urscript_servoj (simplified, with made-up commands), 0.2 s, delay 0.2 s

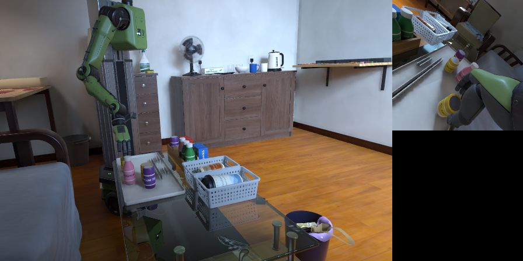R joints -16 28 72 -36 53, 310 -440 511, -10 1 -100, 75 -65 -8, 58, tips 15 10 124, 23 83 125, 6 83 126, -10 40 66. Torso joints 636. Base. Camera 1142 -1345 903, -44 87 -24, 90 44 -4
servoj([-0.2766, 0.4941, 1.2579, -0.6224, 0.9185])
rq_move(101)
set_thumb([0.015, 0.010, 0.124])
set_index([0.023, 0.083, 0.125])
set_middle([0.006, 0.083, 0.126])
set_ring([-0.010, 0.040, 0.066])
set_torso([0.636])
set_base([0.000, 0.000, 0.0000])

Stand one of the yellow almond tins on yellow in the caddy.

servoj([-0.2427, 0.4730, 1.1699, -0.5609, 0.8987])
rq_move(100)
set_middle([0.006, 0.084, 0.126])
set_ring([-0.010, 0.041, 0.065])
set_base([0.000, 0.000, -0.0006])
